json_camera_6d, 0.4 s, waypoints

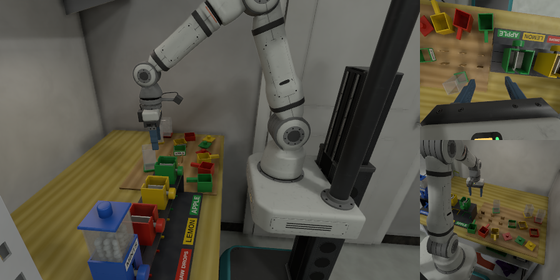R -183 4 744, 1 90 43, 12 43 -90, 67. Base. Camera 549, 2 -90 -43
{"arm": {"position": [-0.183, 0.004, 0.744], "rotation": [0.993, -0.065, 0.102, 0.120, 0.427, -0.896], "gripper": 0.067}, "base": [0.000, 0.000, 0.000]}

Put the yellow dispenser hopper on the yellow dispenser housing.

{"arm": {"position": [-0.219, -0.039, 0.885], "rotation": [0.978, -0.091, 0.186, 0.207, 0.426, -0.881], "gripper": 0.067}, "base": [0.000, 0.000, 0.000]}
